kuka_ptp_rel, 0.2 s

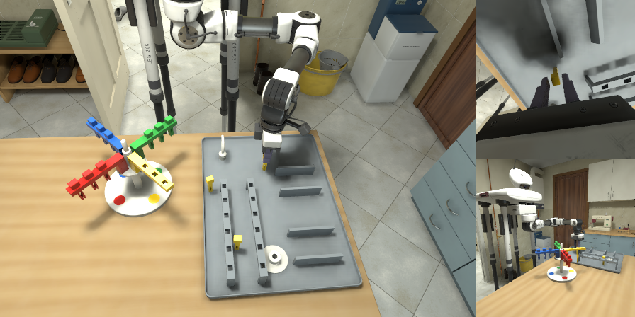R joints -91 91 87 121 88 92 68, 601 213 76, 1 0 -100, 99 -13 1, 26. Torso joints 657. Base. Camera 1158 36 761, -62 11 -78, 10 99 5

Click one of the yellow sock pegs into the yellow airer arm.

PTP_REL {A1 0.02, A2 -0.16, A3 0.34, A4 0.01, A5 0.31, A6 -0.21, A7 -0.02}
